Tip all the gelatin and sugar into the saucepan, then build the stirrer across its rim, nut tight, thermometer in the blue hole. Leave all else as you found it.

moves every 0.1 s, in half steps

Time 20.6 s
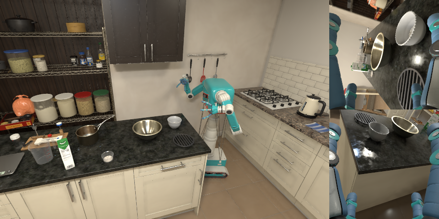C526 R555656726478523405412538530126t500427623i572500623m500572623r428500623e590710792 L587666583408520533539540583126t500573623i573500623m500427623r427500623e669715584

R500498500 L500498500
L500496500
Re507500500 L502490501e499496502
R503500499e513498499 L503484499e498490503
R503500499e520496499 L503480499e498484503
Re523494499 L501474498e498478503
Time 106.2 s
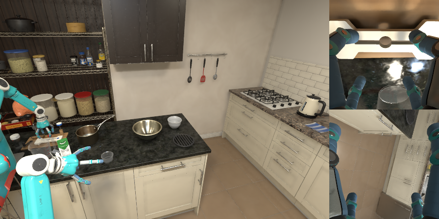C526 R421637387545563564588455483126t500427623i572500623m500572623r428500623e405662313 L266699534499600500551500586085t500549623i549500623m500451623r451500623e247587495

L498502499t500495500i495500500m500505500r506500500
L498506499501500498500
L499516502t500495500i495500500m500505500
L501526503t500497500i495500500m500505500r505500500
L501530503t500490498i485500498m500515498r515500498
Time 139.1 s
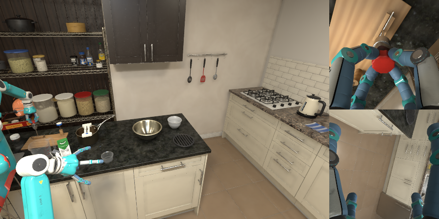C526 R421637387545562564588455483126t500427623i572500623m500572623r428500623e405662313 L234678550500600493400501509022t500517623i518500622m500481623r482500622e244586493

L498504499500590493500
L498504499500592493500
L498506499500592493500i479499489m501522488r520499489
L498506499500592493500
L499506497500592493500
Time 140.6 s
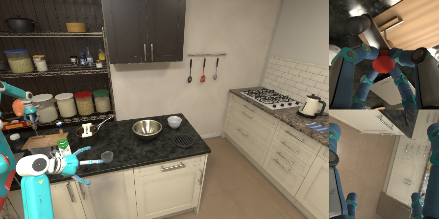C526 R421637387545562564588455483126t500427623i572500623m500572623r428500623e405662313 L235678550500600493589503545022t500517623i518500623m500481622r483500622e243587493

L497500501500592493500
L496500499500592493500
L497500498500592493500t500484491i479499489r520499490
L497500498500592493500
L497502498500590493500
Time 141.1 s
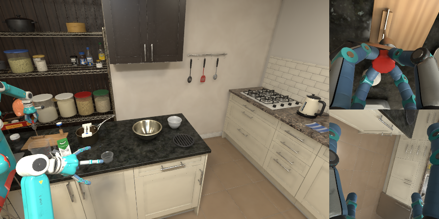C526 R421637387545562564588455483126t500427623i572500623m500572623r428500623e405662313 L235678550500600493592497461022t500517623i518500623m500481622r482500622e242587493

L498500499500590493500
L498498499500592493500i479499489m501522489r520499490
L497498501500592493500i479499489m501522489r520499490
L497500501502576494500i479499489m501522488r520499490
L498500499501540496500i479499488m501523487r520499489
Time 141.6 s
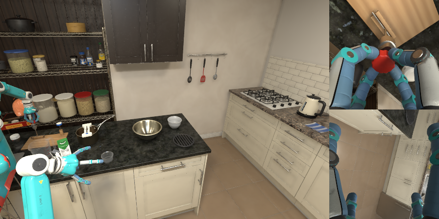C526 R421637387545562564588455483126t500427623i572500623m500572623r428500623e405662313 L234678550500600493538494408022t500517623i518500623m500481623r482500622e242587492

Li479499488m501523487r520499489
Li479499488m501523487r520499489
Li479499488m501522487r520499489
Li479499489m501522488r520499489
Li479499489m501522488r520499489
L500502500i479499489m501522488r520499489
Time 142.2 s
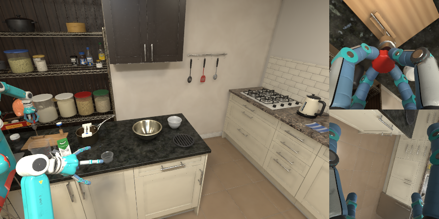C526 R421637387545562564588455483126t500427623i572500623m500572623r428500623e405662313 L234678550500600493537493407022t500517623i518500622m500481622r482500622e242587492

Li479499489m501522488r520499489
L498504499i479499489m501522488r520499489
Li479499489m501522488r520499489
L500500500i479499489m501522488r520499490
L498498499i479498489m501522488r520498490
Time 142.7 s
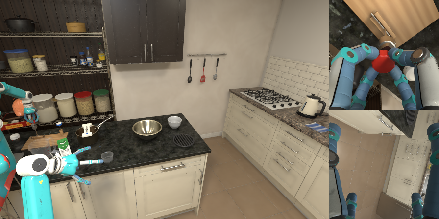C526 R421637387545562564588455483126t500427623i572500623m500572623r428500623e405662313 L234678550500600493537493407022t500517623i518500622m500481622r483500622e242588493

L498500499i479498489m501522488r520498490
L499498502i479498489m501522488r520498489
L502496501i479498489m501522488r520498489
L503500499i479498489m501522488r520498489
L501502498i479498489m501522488r520498489
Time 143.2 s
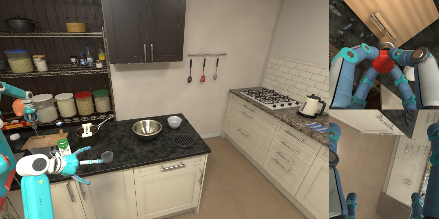C526 R421637387545563564588455483126t500427623i572500623m500572623r428500623e405662313 L235678551500600493537493407022t500517623i518500622m500481622r482500622e242587493

L499502497i479498489m501522488r520498489
L498504499i479498489m501522488r520498489
Li479498489m501522488r520498489
L498500499i479498489m501522488r520498490
L499498497i479498489m501522488r520498490
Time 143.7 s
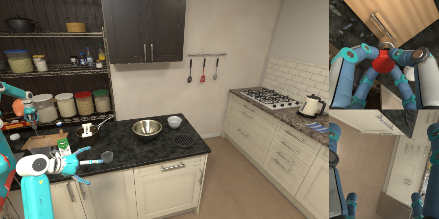C526 R421637387545562564588455483126t500427623i572500623m500572623r428500623e405662313 L235678550500600493537493407022t500517623i518500623m500481622r483500622e242587493

L498500496i479498489m501522488r520498490
L496498495i479498489m501522488r520498489
L494496498i479498489m501522488r520498489
L494498501i479498489m501522488r520498489
L496496502i479498489m501522488r520498489
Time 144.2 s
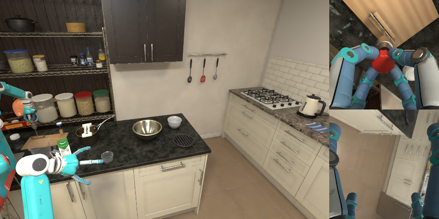C526 R421637387545563564588455483126t500427623i572500623m500572623r428500623e405662313 L234678550500600493537493407022t500517623i518500623m500481622r482500622e242587492

L498496503i479498489m501522488r520498489
L499498502i479498489m501522488r520498489
L500502500i479498489m501522488r520498489
L498504499i479498489m501522488r520498489
L498504499i479498489m502522488r520498489
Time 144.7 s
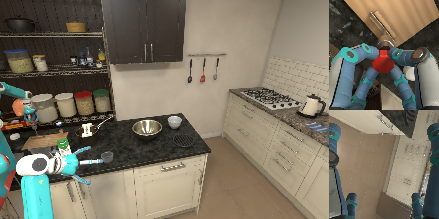C526 R421637387545562564588455483126t500427623i572500623m500572623r428500623e405662313 L234678550500600493537493407022t500517623i518500622m500481622r482500622e242588493

L501504498i479498489m502522488r520498489
Li479498489m502522488r520498489
L501502498i479498489m502522488r520498489
L502500501i479498489m502522488r520498489
L503500502i479498489m502522488r520498489
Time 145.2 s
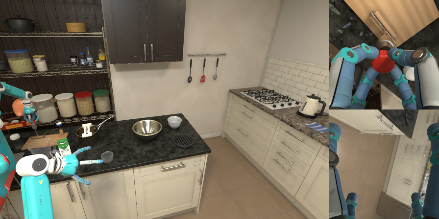C526 R421637387545562564588455483126t500427623i572500623m500572623r428500623e405662313 L234678550500600493537493407022t500517623i518500623m500481622r482500622e242588493

L506498502i479498489m502522488r520498489
Li479498489m502522488r520498489
L502500501i479498489m502522488r520498489
L499502502i479498489m502522488r520498489
Li479498489m502522488r520498489
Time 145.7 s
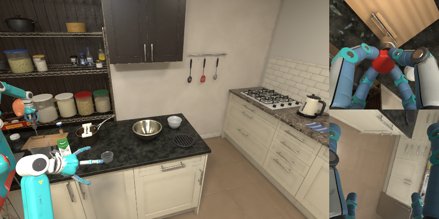C526 R421637387545562564588455483126t500427623i572500623m500572623r428500623e405662313 L235678551500600493537493407022t500517623i518500623m500481622r483500622e242588493

L498502499i479498489m502522488r520498489
L497502498i479498489m502522488r520498489
L498500499i479498489m502522488r520498490
L500500500i479498489m502522488r520498490
L498498499i479498489m502522488r520498490
L501496496i479498489m502522488r520497489
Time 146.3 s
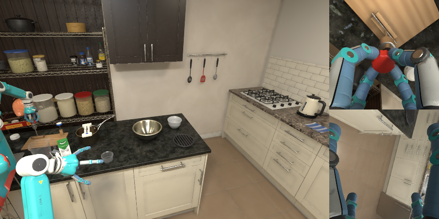C526 R421637387545562564588455483126t500427623i572500623m500572623r428500623e405662313 L235678551500600493537493407022t500517623i518500623m500481622r482500623e242588493

Li479497489m502522488r520497489
L501500498i479497489m502522488r520497489
L500502500i479497489m502522488r520497489
L500504500i479497489m502522488r520497489
L498504499i479497489m502522488r520497489
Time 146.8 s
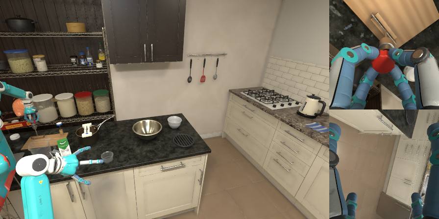C526 R421637387545562564588455483126t500427623i572500623m500572623r428500623e405662313 L235678550500600493537493407022t500517623i518500623m500481622r483500622e242587493

Li479497489m502522488r520497489
L500502500i479497489m502522488r520497490
L499500497i479497489m502522488r520497490
L498500496i479497489m502522488r520497490
L498498496i479497489m502522488r520497489
L496498495i479497489m502522488r520497489
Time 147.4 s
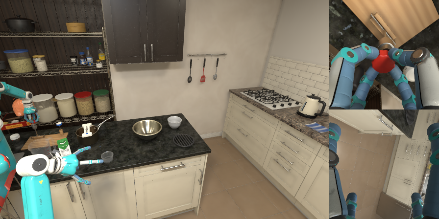C526 R421637387545563564588455483126t500427623i572500623m500572623r428500623e405662313 L235678550500600493537493407022t500517623i518500623m500481622r482500622e242587492

L497498498i479497489m502522488r520497489
L494496498i479497489m502522488r520497489
Li479497489m502522488r520497489
L497498498i479497489m502522488r520497489
L498502499i479497489m502522488r520497489
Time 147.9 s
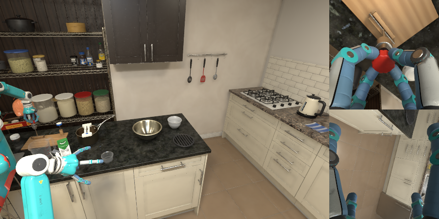C526 R421637387545563564588455483126t500427623i572500623m500572623r428500623e405662313 L234678550500600493537493407022t500517623i518500623m500481622r482500622e242587492

Li479497489m502522488r520497489
L500504500i479497489m502522488r520497489
L500504500i479497488m502522487r520497489
L498504499i479497488m502522487r520497489
L500504500i479497489m502522488r520497489
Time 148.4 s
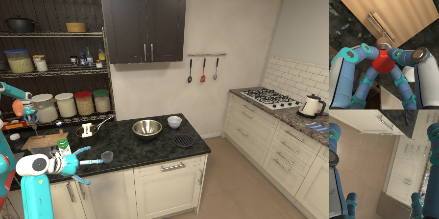C526 R421637387545562564588455483126t500427623i572500623m500572623r428500623e405662313 L234680549500600493537493407022t500517623i518500622m500481622r482500622e242587492

L501504498i479497489m502522488r520497489
Li479497489m502522488r520497489
L500504500i479497489m502522488r520497489
L500506500i479497489m502522488r520497489
Li479497489m502522488r520497489
Li479497489m502522488r520497489
Li479497489m502522488r520497489
Li479497489m502522488r520497489
L499498502i479497489m502522488r520497489
Li479497489m502522488r520497489
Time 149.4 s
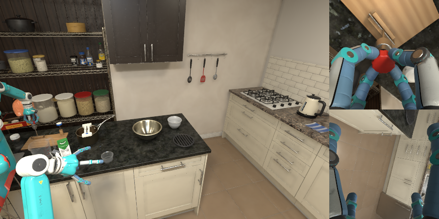C526 R421637387545562564588455483126t500427623i572500623m500572623r428500623e405662313 L234680549500600493537493407022t500517623i518500622m500481622r482500622e242588493

Li479497488m502523487r520497489
Li479497489m502523488r520497489
Li479497489m502523488r520497489
Li479497489m502523488r520497489
Lt500487494i483498492m502519491r516498492
L500498500500494500500t500495498i493499497m501507497r507499497
L499494502502482501500t500501500i501500500m500499500r499500500
L499494502499446504500t500502500i502500500m500498500r498500500
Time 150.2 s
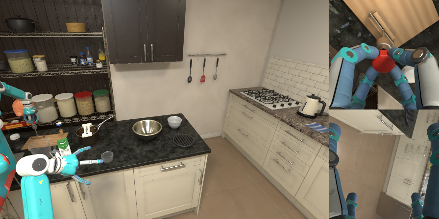C526 R421637387545562564588455483126t500427623i572500623m500572623r428500623e405662313 L234680550500600493543493410025t500518623i519500623m500480623r481500623e242587492

L498496499499406509500t500503500i503500500m500497500r497500500
L498498499499388509500t500503500i504500500m500496500r497500500
L500498500499384509500t500505499i505500500m500495500r495500500
L500498500499382509500t500505499i504500500m500497500
L498498499499382512500t500503500i502500500
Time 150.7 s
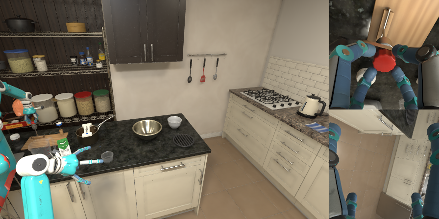C526 R421637387545563564588455483126t500427623i572500623m500572623r428500623e405662313 L234679550501600493599498489036t500524623i525500623m500475623r476500623e243587493

L498498499499382512500
L498498499499382509500
L498498499499382509500
L500498500500384510500
L500498500500384510500
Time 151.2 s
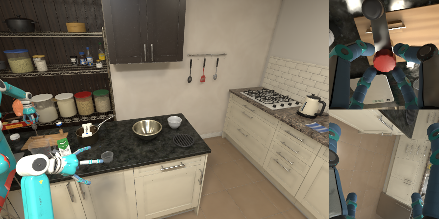C526 R421637387545563564588455483126t500427623i572500623m500572623r428500623e405662313 L234679550500600493553506584037t500525623i525500623m500475623r475500623e244586493

L499496497499382509500
L498498499499382509500
L498498499499382509500
L500498500499384509500
L500498500498384511500
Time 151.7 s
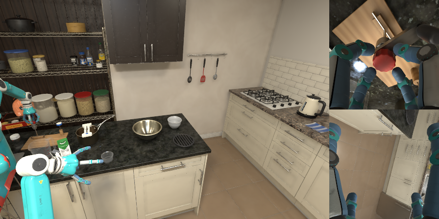C526 R421637387545563564588455483126t500427623i572500623m500572623r428500623e405662313 L234679550501600493447506585037t500525623i525500623m500475623r475500623e245586494

L498498499498382511500
L498498499499382509500e497500498
L500498500500382510500
L500498500500382510500
L498498499498384511500
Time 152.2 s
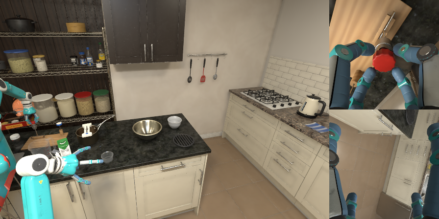C526 R421637387545562564588455483126t500427623i572500623m500572623r428500623e405662313 L234679550500600493401499489037t500525623i525500623m500475623r475500623e245586494

L498498499499384509500
L498498499499382509500
L498498499499382509500
L500498500499382509500
L500498500499388509500
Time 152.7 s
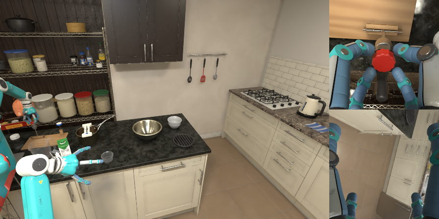C526 R421637387545562564588455483126t500427623i572500623m500572623r428500623e405662313 L234679550501600493467494406037t500525623i525500623m500475623r475500623e247586494

L498498499500428507500
L498498499501474503500
hold
hold
L499498502500506500500t500496500i497500500m500503500r503500500
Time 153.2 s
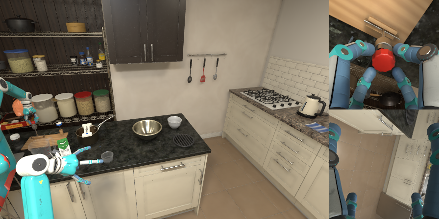C526 R421637387545563564588455483126t500427623i572500623m500572623r428500623e405662313 L234679550500600493499493400037t500525623i525500623m500475623r475500623e247585494

L499498502499520497500t500495500i496500500m500504500r505500500
L500498500499560494500t500495500i496500500m500504500
L498498499500598493500t500495500i495500500m500504500r505500500
L498498499501614491500t500495500i495500500m500504500r505500500
L499498502502616489500t500499500i495500500m500504500r505500500
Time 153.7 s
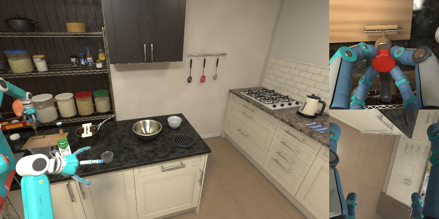C526 R421637387545562564588455483126t500427623i572500623m500572623r428500623e405662313 L234679550500600493438494422027t500519624i520500623m500479623r480500623e246586494

L499498502502616489500t500496498i495500498m500505498r505500498
L500498500501618491500t500490494i487500493m500513493r513500493
L500498500501618491500t500484492i479500488m500520489r521500488
L500498500500618490500t500484491i478500487m500521488r522500487
L498496499500618490500i479500488m500520489r521500488
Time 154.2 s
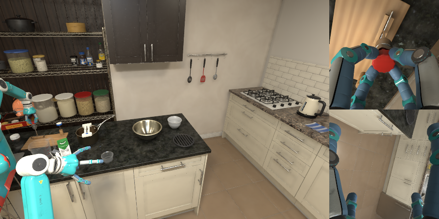C526 R421637387545563564588455483126t500427623i572500623m500572623r428500623e405662313 L234680550500600493402502522023t500518623i518500622m500481622r482500622e246586494

L500496500502616489500t500485492r520500489
L500496500502616489500
L498496499501618491500e491502496
L498496499501618491500
L498496499500618490500
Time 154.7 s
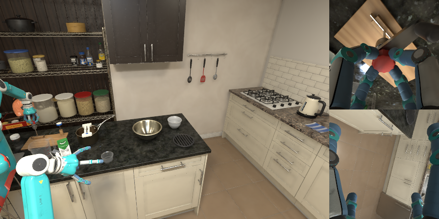C526 R421637387545563564588455483126t500427623i572500623m500572623r428500623e405662313 L234680550500600493477507597023t500517622i518500622m500481622r482500622e244587494

L498496499500618490500
L500496500502618489500
L498496499502616489500
L498494499501616491500
L498496499501618491500
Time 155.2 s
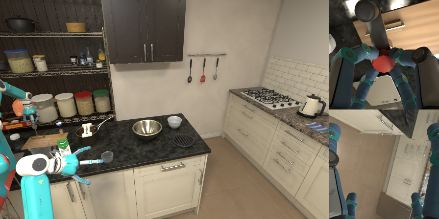C526 R421637387545563564588455483126t500427623i572500623m500572623r428500623e405662313 L234680550500600493577504563023t500517622i518500622m500481622r482500622e244587493

L498496499501618491500
L498494499501618491500
L497496501500618490500
L497496501500618490500
L500494500501618491500
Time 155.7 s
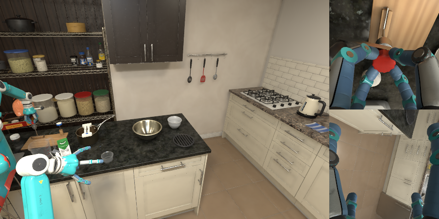C526 R421637387545563564588455483126t500427623i572500623m500572623r428500623e405662313 L234680550500600493590496458023t500517622i518500622m500481622r482500622e243587493

L500494500502616489500
L498496499501610491500
L500496500501568496500
L500494500499524497500
hold
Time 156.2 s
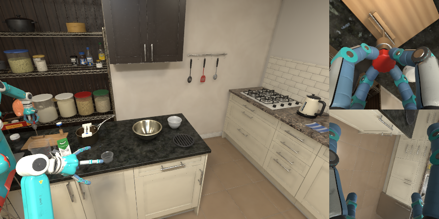C526 R421637387545563564588455483126t500427623i572500623m500572623r428500623e405662313 L234680550500600493537493407023t500517622i518500622m500481622r482500622e243587493

L498496499
L498496499502498501500t500489495i484500492m500516492r516500492
L498496499501494503500t500496499i494500498m500506498r506500498
L500496500499480502500t500501500i501500500m500499500r499500500
L500496500499442504500t500502500i502500500m500498500r498500500
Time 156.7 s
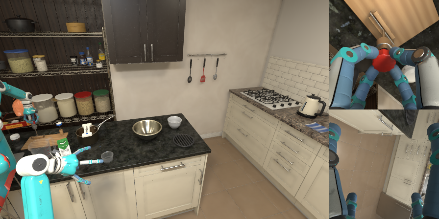C526 R421637387545563564588455483126t500427623i572500623m500572623r428500623e405662313 L234680550500600493541494409024t500518623i519500623m500481623r481500623e243587493

L498496499500404507500t500503499i503500499m500497499r497500499
L498496499499386509500t500503500i504500500m500496500r497500500
L498498499499382509500t500503500i503500500m500497500r497500500
L500500500499382509500m500499500e497502498
L501498498498382511500t500502500m500499500r498500500
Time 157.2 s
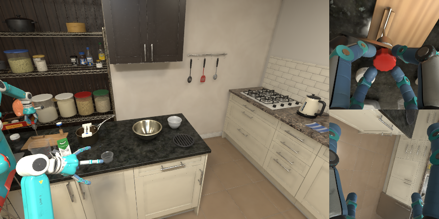C526 R421637387545563564588455483126t500427623i572500623m500572623r428500623e405662313 L234679550501600493600499491033t500523623i523500622m500477622r477500623e243587493

L501498498498382511500t500502500i501500500r498500500
L498498499499384512500m500498500
L500498500500384510500i501500501m500499501
L498498499500382510500i501500501m500499501
L498498499499382509500
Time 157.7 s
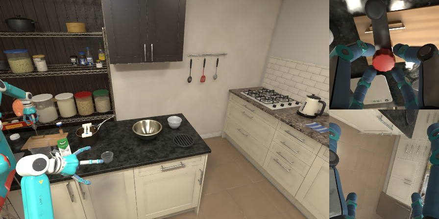C526 R421637387545563564588455483126t500427623i572500623m500572623r428500623e405662313 L234679550500600493551506586036t500525623i525500623m500475623r475500623e244587493

L498498499499382509500
L498498499499382509500
L500498500499384509500
L500498500498384511500
L498498499498382511500
